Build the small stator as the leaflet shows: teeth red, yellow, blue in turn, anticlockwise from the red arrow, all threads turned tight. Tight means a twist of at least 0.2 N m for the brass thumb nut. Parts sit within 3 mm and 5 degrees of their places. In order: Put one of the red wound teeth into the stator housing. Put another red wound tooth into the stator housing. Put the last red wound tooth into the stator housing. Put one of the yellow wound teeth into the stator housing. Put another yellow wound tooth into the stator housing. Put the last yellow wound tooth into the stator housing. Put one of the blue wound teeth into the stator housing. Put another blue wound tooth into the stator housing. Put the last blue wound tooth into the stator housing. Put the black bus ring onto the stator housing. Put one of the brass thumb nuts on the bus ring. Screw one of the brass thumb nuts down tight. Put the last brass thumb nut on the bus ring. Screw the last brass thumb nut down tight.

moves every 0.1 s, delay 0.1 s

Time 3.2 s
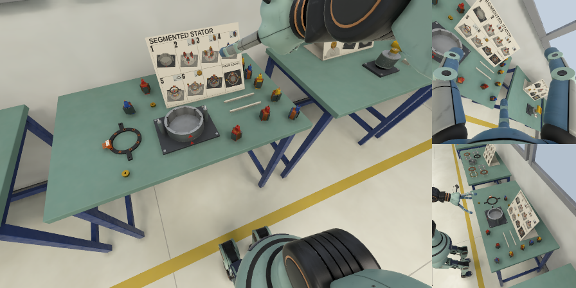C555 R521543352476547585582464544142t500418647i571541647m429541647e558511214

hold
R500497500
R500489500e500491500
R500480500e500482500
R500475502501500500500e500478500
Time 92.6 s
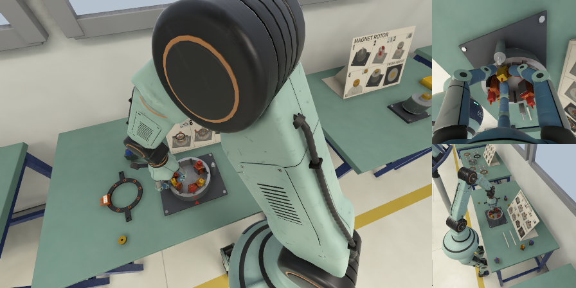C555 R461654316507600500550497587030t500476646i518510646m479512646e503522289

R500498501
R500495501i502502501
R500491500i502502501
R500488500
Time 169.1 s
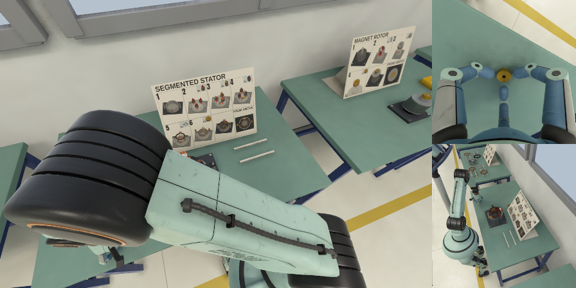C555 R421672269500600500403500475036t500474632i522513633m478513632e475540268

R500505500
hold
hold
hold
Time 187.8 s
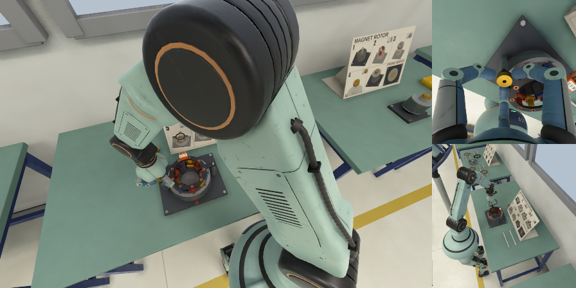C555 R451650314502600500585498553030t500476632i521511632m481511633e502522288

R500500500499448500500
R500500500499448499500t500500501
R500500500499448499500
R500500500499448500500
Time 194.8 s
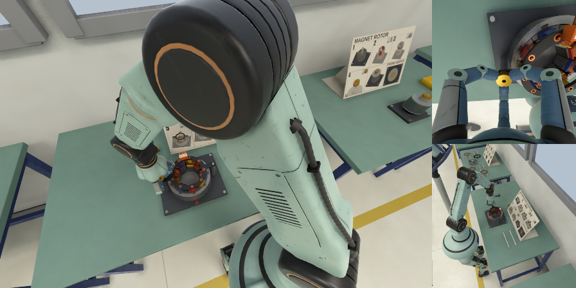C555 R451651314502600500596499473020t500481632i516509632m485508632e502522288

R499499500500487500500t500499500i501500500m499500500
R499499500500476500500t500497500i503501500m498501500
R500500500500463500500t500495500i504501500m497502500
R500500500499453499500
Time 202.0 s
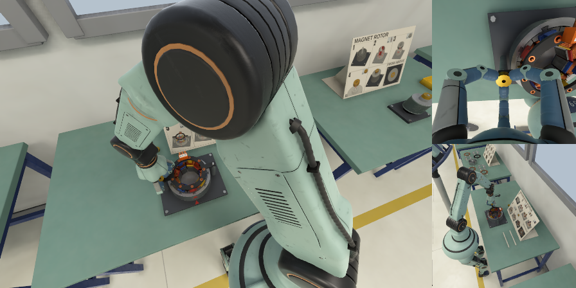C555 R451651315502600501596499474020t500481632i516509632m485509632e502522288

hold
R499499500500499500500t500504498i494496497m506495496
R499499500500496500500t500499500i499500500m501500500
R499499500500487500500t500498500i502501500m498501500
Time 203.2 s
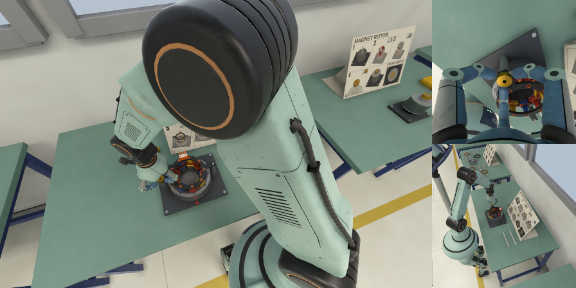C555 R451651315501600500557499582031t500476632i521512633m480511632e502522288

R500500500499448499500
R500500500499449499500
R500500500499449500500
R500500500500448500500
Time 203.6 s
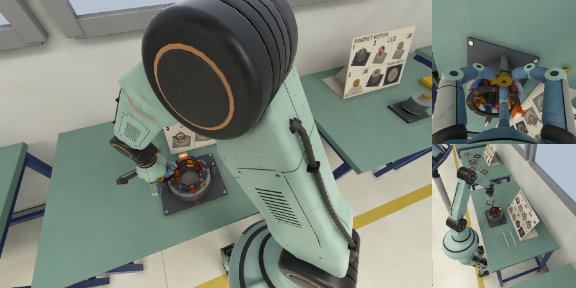C555 R451651314501600500482500598031t500476632i521512633m480511632e502522288

R500500500500448500500
R500500500499448499500
R500500500499449499500
R500500500500448499500
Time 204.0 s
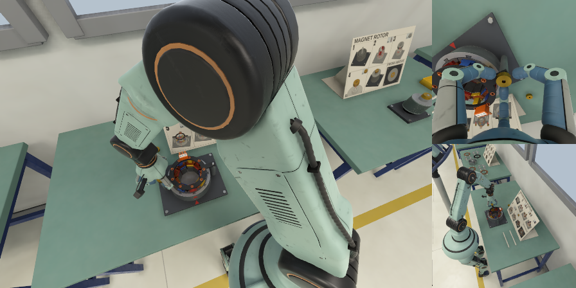C555 R451651314501600500412501548031t500476632i521512633m480511632e502522288

R500500500500448500500
R500500500499448500500
R500500500499449499500
R500500500500449499500
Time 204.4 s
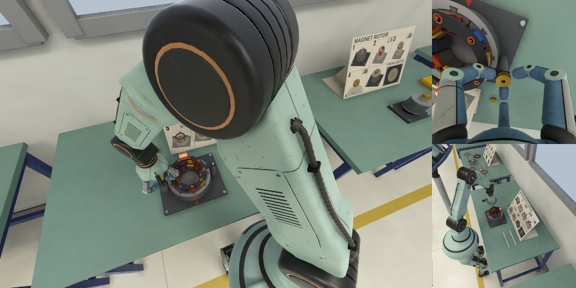C555 R451651314501600500402501482031t500476632i521512633m480511632e502522288

R500500500500447500500
R500500500499448500500
R500500500500448499500
R500500500500448499500
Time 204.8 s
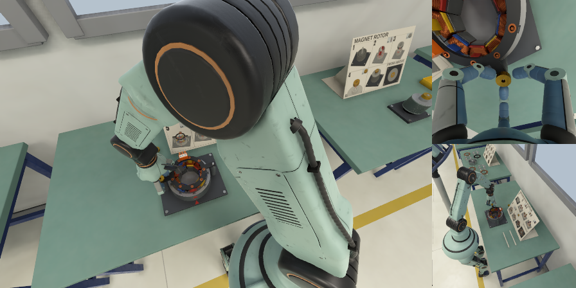C555 R451651314501600500443501418031t500476632i521512633m480511632e502522288

R500500500499448500500
R500500500499448500500
R500500500500448500500
R500500500500448499500
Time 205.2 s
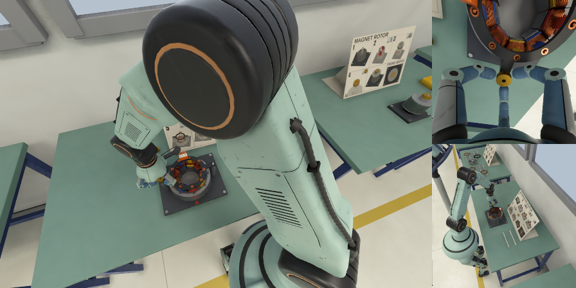C555 R451651314501600500528500404031t500476632i521512633m480511632e502522288

R500500500500450499500
R500500500500459500500
R500500500499470500500
R500500500500484500500
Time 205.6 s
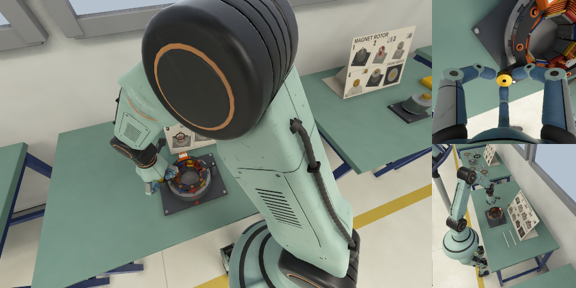C555 R451651314501600500576499435031t500476632i521512633m480511632e502522288

hold
R500500500500500500500
hold
Rt500505500i495497499m504498500
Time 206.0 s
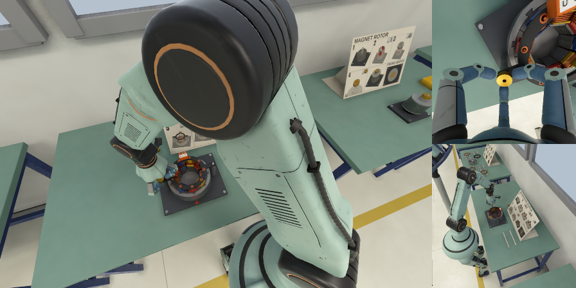C555 R451651314501600500582499442031t500476632i521512633m480511632e502522288

R500500500500501500500
R500500500500504500500m504498500
R500500500500513500500t500503501i500499500m504498500
R500500500500524500500t500499500i499499499m501500499
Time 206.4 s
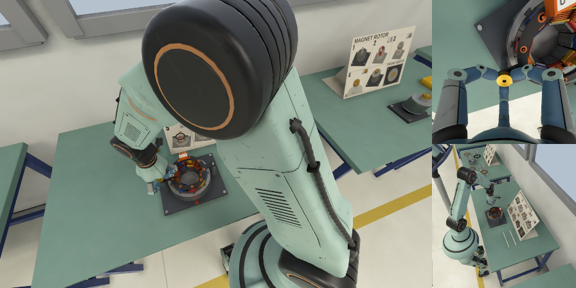C555 R451651314501600500578499438024t500480632i518510633m483510633e502522288

R500500500500537500500t500505496i490495494m508495494
R500500500501548501500t500510493i483492489m514491489
R500500500501554501500t500511493i483492488m515490489
R500499500500555500500t500512492i482491487m516489488
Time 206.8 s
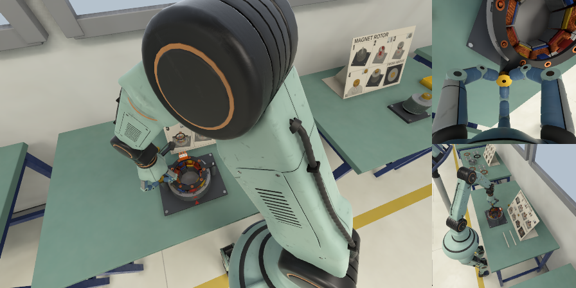C555 R451651314501600501529500404020t500481631i516508632m485509631e502522288

R500499500500555500500t500513491i481491485m517489486
R500499500501554500500t500514491i480490485m518489486
R500499500501554501500
R500499500501554501500
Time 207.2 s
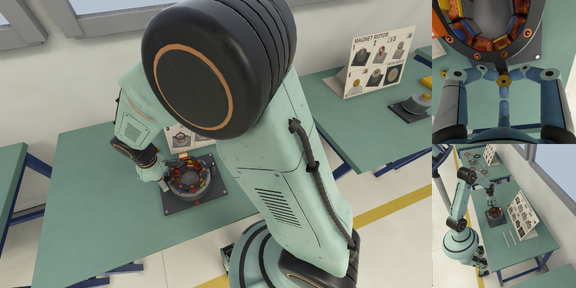C555 R451651314502600500449501414019t500482631i516508631m485509631e502522288

R500499500500554500500
R500499500500554500500
R500499500501554501500
R500499499501554501500
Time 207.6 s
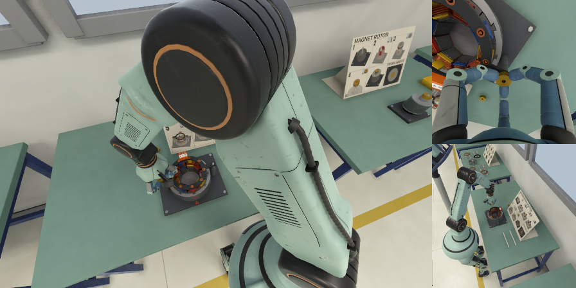C555 R451651315502600500402502479019t500482631i516508631m485509631e501523288

R500499499500554501500
R500499499500554500500t500514490i481491486m518488485
R500499499501555500500
R500499499501553501500
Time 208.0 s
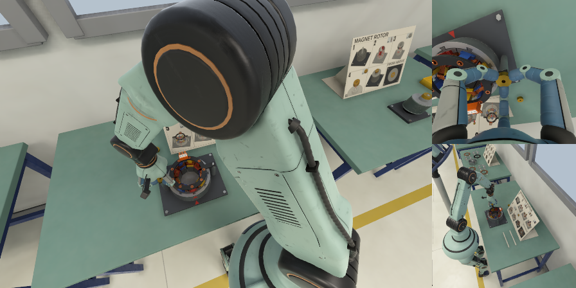C555 R451651314502600500417501556019t500482631i515508631m485508631e501523288

R500498499500542501500
R500498499500530500500
R500498499501525500500
R500498499501525500500
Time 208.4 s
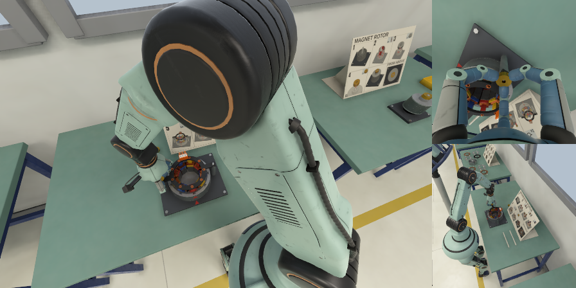C555 R451651314501600500463500593019t500482631i515508631m485509631e502522288

R500498499500524500500
R499498499500524500500
R499498499500524501500
R499498499501523501500
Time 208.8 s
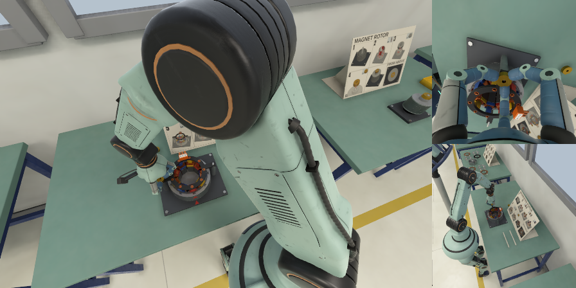C555 R451651314502600500498500600019t500482631i516507631m486510631e501523288

R499498499501518500500m516485485
R499498499500512500500
R500500500500499500500i479494486
hold
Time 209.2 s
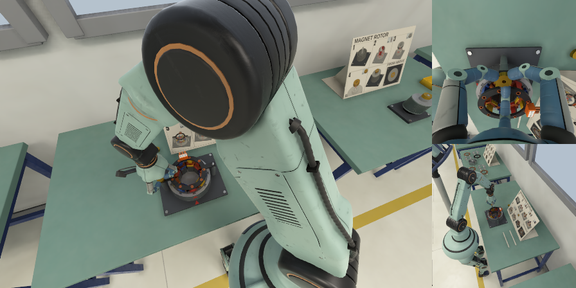C555 R451651315501600500518500598019t500482631i516506631m486511631e502522288

Ri479495486m515483485
hold
hold
R500500499500508500500
R500500499500516500500
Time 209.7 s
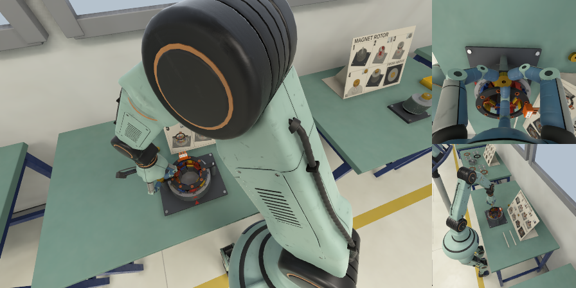C555 R451651315501600500517499598019t500482631i516506631m486511631e502522288

R500500499500518500500t500513491i479496486m515482484
R500500499500518500500
R500500500500512500500
Ri478497486m514480484
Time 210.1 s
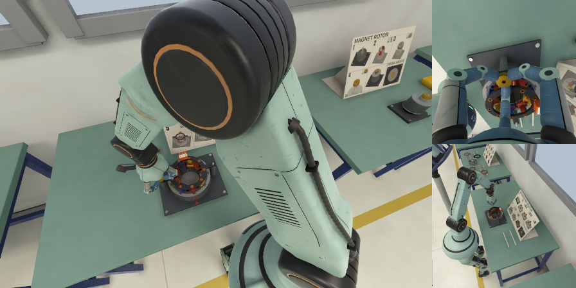C555 R451651315501600500541499591019t500482631i516506631m487511631e501523288

hold
hold
Rt500507496i489497494m509491493
Rt500501500i499500500m501500500
R501500499t500498500i502501500m499501500
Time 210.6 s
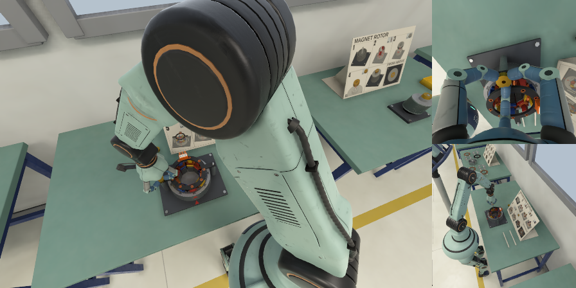C555 R451651315501600500542499591020t500482631i517505631m486512632e501523288

Rt500496500i503503500m497501500
R500500500t500493500i505505500m493501500
Rt500493501i504506500m492501500
Rt500496501i503506501m494500501
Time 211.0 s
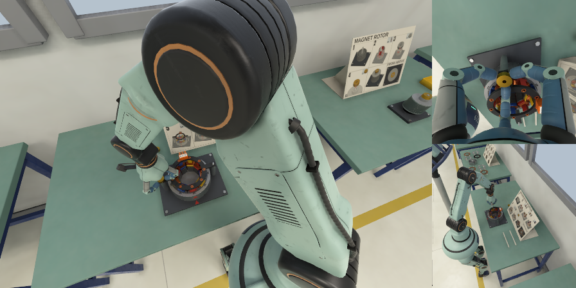C555 R451651314501600500543499590032t500475631i522510632m481514632e502522288

R500500500i501503501
R500497500
R500490500
R500481500
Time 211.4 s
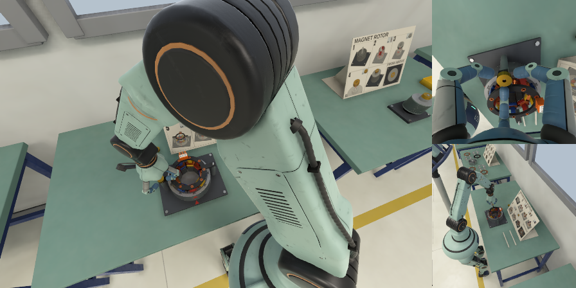C555 R451650314502600500543499590036t500474632i523513633m478514633e502522288

R500473501500499500500
R498475506500493500500
R493485516500484500500
R487495529500473500500
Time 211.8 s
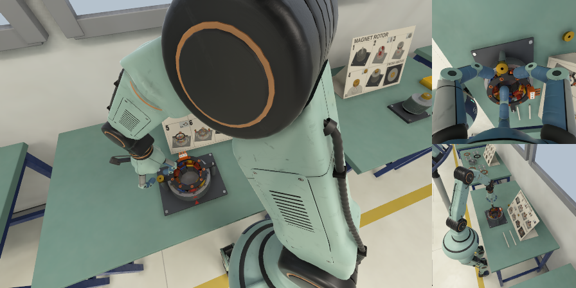C555 R450640318501600500531499595036t500474632i523513633m478513633e506519286

R482500542500460500500
R479503551500452500500
R479508554500449499500
R479517554500448500500
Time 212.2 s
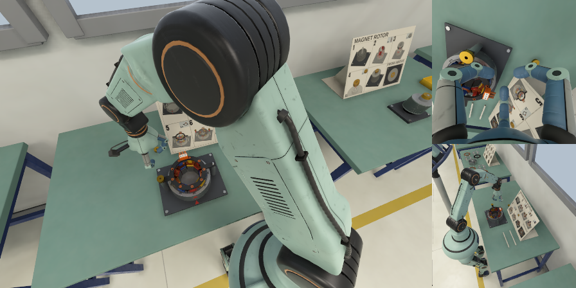C555 R442640336501600500474500597036t500474632i523513633m478513633e502525293

R479528553500448500500
R483536547501456501500
R488540536501467501500
R492539522501478501500
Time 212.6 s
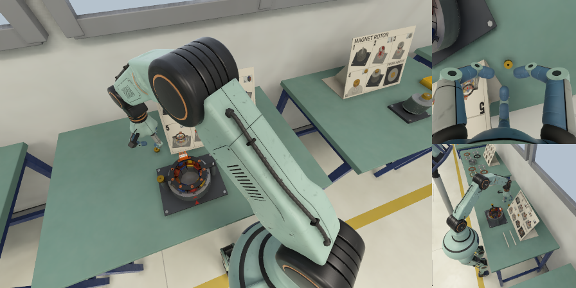C555 R435653357500600499418501557036t500474632i523513633m478513633e492542308

R496537510501490501500
R498529502501497500500
R500518500
R500508500
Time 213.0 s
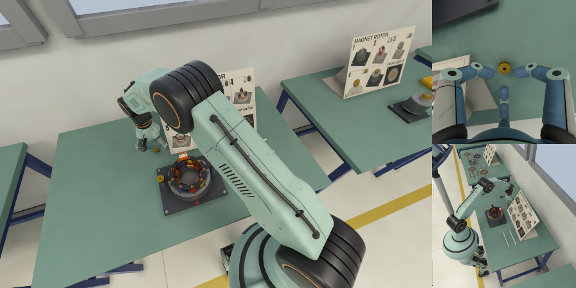C555 R433667361501600499410501544036t500474632i523513633m478513633e487555314

hold
hold
hold
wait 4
R500502499
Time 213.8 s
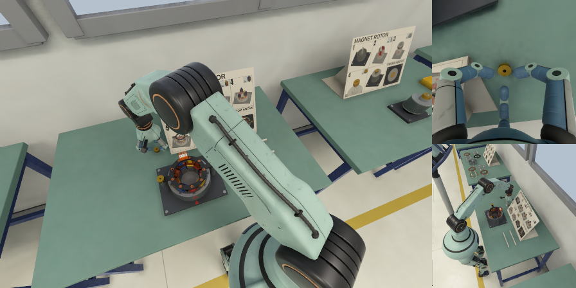C555 R433669361500600500410500545036t500474632i523513633m478513633e487556314

R500504499
R500508499
R500510499
R500511499
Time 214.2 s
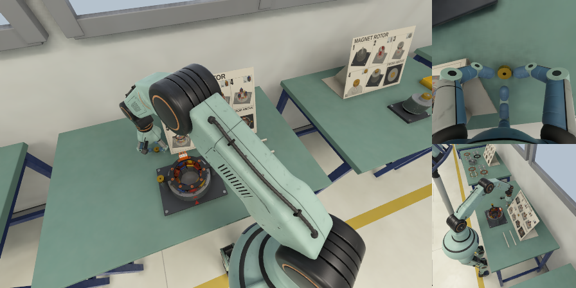C555 R433671361500600500410500545036t500474632i523513633m478513633e486557314

R500510499
R500508500
R500505500
hold
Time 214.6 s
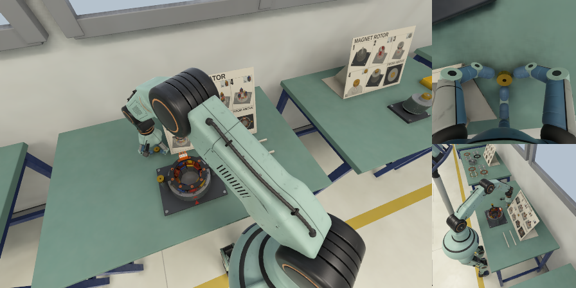C555 R433675361500600500410501545036t500474632i523513633m478513633e485559315

hold
R500500500
hold
Rt500506501i495498500m504497500
hold
Rt500505500i495498500m504497500
Rt500504500i496497500m504497500
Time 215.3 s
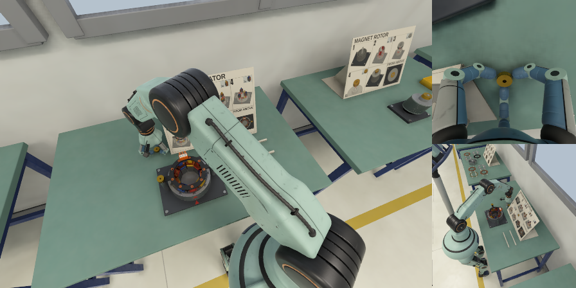C555 R433675361500600500410500545030t500478633i520512633m480512633e485559315

Ri496497500m504497500
Rt500503500i498498500m505498500
Rt500500499i498499499m502499499
Rt500503497i494496496m506497496
